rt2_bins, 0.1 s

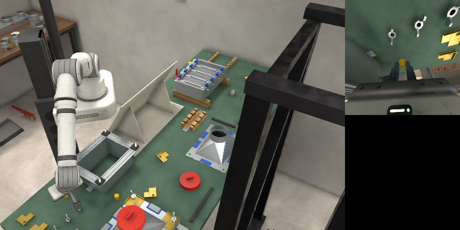R -61 -580 50, -25 43 -87, -87 -50 0, 18. Base. Camera 193 -1392 1051, 15 75 -64, 98 -21 -1

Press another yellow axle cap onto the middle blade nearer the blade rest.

0 134 133 145 127 125 130 254 128 128 128
